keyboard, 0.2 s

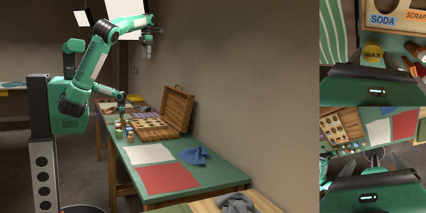R -81 43 1478, 0 100 0, 29 0 -96, 110. L -309 596 1941, -1 100 0, 29 0 -96, 67. Base. Camera 648, 1 24 97, 100 -3 0

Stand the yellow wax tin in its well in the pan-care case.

L> d1 x5
